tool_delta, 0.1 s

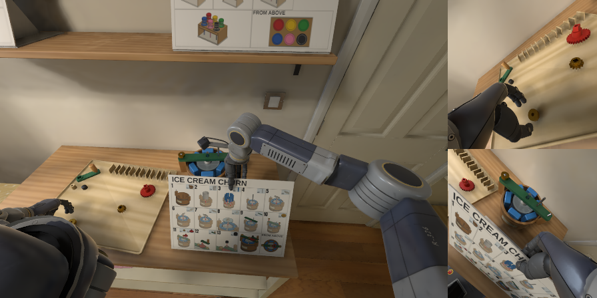R 24 504 346, -1 88 -47, -9 47 88, 0, tips 16 41 124, 20 53 126, 3 52 126, -12 50 121, -27 48 109. L -628 683 315, 0 100 0, 4 0 -100, 43, tips 15 -18 124, 24 -76 125, 6 -76 126, -10 -40 66, -21 -39 59. Base. Camera 1596, 0 69 72, 100 0 0

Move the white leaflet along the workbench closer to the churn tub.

R500501502t498515493i500488495m501496498r500499500l500500500 L500500500t500500500i500500500m500500500l500500500 B500500500
